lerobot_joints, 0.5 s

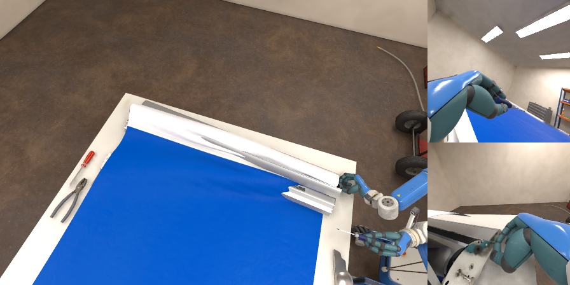R joints 60 1 -62 48 -5 -88 164, 729 0 5, 77 7 -63, 9 -100 0, 0, tips 18 37 106, 19 53 107, 6 44 68. L joints 31 41 -40 109 -47 -93 138, 654 287 212, 97 17 -18, 6 -88 -48, 8, tips 15 -36 124, 24 -59 125, 6 -58 125. Torso joints 662. Base. Camera 1073 708 1161, 19 -49 -85, -91 -41 4
{"right_j1.pos": 60.4, "right_j2.pos": 1.0, "right_j3.pos": -62.0, "right_j4.pos": 48.2, "right_j5.pos": -5.1, "right_j6.pos": -88.2, "right_j7.pos": 164.1, "right_grip.pos": 0, "right_thumb_x.pos": 18.1, "right_thumb_y.pos": 36.7, "right_thumb_z.pos": 106.0, "right_index_x.pos": 19.0, "right_index_y.pos": 52.9, "right_index_z.pos": 107.4, "right_middle_x.pos": 6.4, "right_middle_y.pos": 43.5, "right_middle_z.pos": 68.2, "left_j1.pos": 30.5, "left_j2.pos": 41.1, "left_j3.pos": -39.5, "left_j4.pos": 109.1, "left_j5.pos": -46.8, "left_j6.pos": -92.6, "left_j7.pos": 138.4, "left_grip.pos": 8, "left_thumb_x.pos": 14.6, "left_thumb_y.pos": -35.6, "left_thumb_z.pos": 124.2, "left_index_x.pos": 23.5, "left_index_y.pos": -59.0, "left_index_z.pos": 125.0, "left_middle_x.pos": 6.4, "left_middle_y.pos": -57.6, "left_middle_z.pos": 125.4, "t1.pos": 661.7, "forward.pos": 0.0, "left.pos": 0.0, "turn_left.pos": 0.0}

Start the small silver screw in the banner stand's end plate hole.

{"right_j1.pos": 60.7, "right_j2.pos": 0.6, "right_j3.pos": -61.9, "right_j4.pos": 47.1, "right_j5.pos": -5.1, "right_j6.pos": -87.6, "right_j7.pos": 164.1, "right_grip.pos": 0, "right_thumb_x.pos": 18.0, "right_thumb_y.pos": 37.7, "right_thumb_z.pos": 105.7, "right_index_x.pos": 19.1, "right_index_y.pos": 51.8, "right_index_z.pos": 106.8, "right_middle_x.pos": 6.3, "right_middle_y.pos": 43.5, "right_middle_z.pos": 68.9, "left_j1.pos": 30.5, "left_j2.pos": 41.1, "left_j3.pos": -39.5, "left_j4.pos": 109.1, "left_j5.pos": -46.8, "left_j6.pos": -92.6, "left_j7.pos": 138.4, "left_grip.pos": 0, "left_thumb_x.pos": 15.6, "left_thumb_y.pos": -44.4, "left_thumb_z.pos": 121.1, "left_index_x.pos": 22.4, "left_index_y.pos": -53.1, "left_index_z.pos": 123.0, "left_middle_x.pos": 6.3, "left_middle_y.pos": -55.6, "left_middle_z.pos": 124.3, "t1.pos": 661.7, "forward.pos": 0.0, "left.pos": 0.0, "turn_left.pos": 0.0}
